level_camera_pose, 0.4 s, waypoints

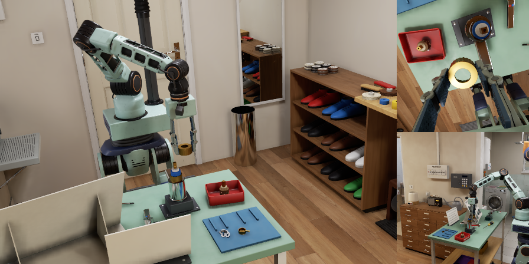R -101 628 1432, 0 100 1, -96 0 -27, 49. Base. Camera 838, -3 37 93, 100 8 0
R475657608500600501404500473049 B500500500

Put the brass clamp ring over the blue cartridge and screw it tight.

R468647593499600501428500431036
